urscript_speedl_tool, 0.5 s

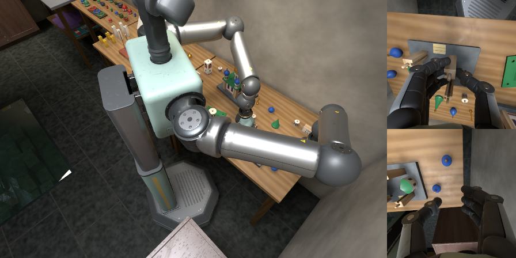R 429 894 435, 0 100 1, 67 0 -74, 39, tips 0 -29 145, 23 27 147, 0 28 147, -23 28 146. L 209 951 611, 8 99 -8, -68 11 72, 17, tips 0 16 144, 23 -10 145, 0 -19 147, -23 -10 145. Base. Camera 1865, -4 82 56, 100 5 0

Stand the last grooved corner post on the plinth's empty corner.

speedl(in_tool([0.000, 0.000, 0.000, 0.00, 0.00, 0.00]), a=5) # right
rq_move(175) # right
set_thumb([0.000, 0.000, 0.000]) # right
set_index([0.000, 0.000, 0.000]) # right
set_middle([0.000, 0.000, 0.000]) # right
set_ring([0.000, 0.000, 0.000]) # right
speedl(in_tool([-0.001, 0.003, 0.024, -0.07, 0.00, 0.05]), a=5) # left
rq_move(251) # left
set_thumb([0.000, 0.000, 0.000]) # left
set_index([0.000, 0.000, 0.000]) # left
set_middle([0.000, 0.000, 0.000]) # left
set_ring([0.000, 0.000, 0.000]) # left
set_base([0.000, 0.000, 0.000])
